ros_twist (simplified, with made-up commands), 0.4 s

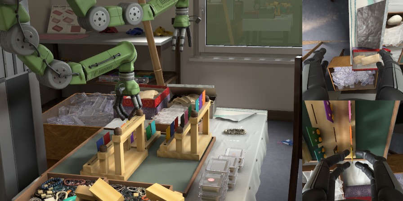R 301 188 89, -1 0 -100, -100 -3 1, 12, tips 18 -14 146, 18 14 147, -18 14 146, -18 -14 146. L 383 667 294, 0 0 -100, 0 -100 0, 126, tips 18 74 147, 18 -74 147, -18 -74 147, -18 74 147. Base. Camera 980 -1340 621, -34 90 -27, 94 35 -3

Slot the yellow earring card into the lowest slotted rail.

right_twist: {linear: {x: 0.002, y: 0.003, z: 0.001}, angular: {x: 0.00, y: 0.00, z: 0.00}}
right_gripper: {position: 0.012}
right_thumb: {thumb_x: 0.000, thumb_y: 0.000, thumb_z: 0.000}
right_index: {index_x: 0.000, index_y: 0.000, index_z: 0.000}
right_middle: {middle_x: 0.000, middle_y: 0.000, middle_z: 0.000}
right_ring: {ring_x: 0.000, ring_y: 0.000, ring_z: 0.000}
left_twist: {linear: {x: 0.000, y: 0.000, z: 0.000}, angular: {x: 0.00, y: 0.00, z: 0.00}}
left_gripper: {position: 0.126}
left_thumb: {thumb_x: 0.000, thumb_y: 0.000, thumb_z: 0.000}
left_index: {index_x: 0.000, index_y: 0.000, index_z: 0.000}
left_middle: {middle_x: 0.000, middle_y: 0.000, middle_z: 0.000}
left_ring: {ring_x: 0.000, ring_y: 0.000, ring_z: 0.000}
cmd_vel: {linear: {x: 0.000, y: 0.000}, angular: {z: 0.000}}
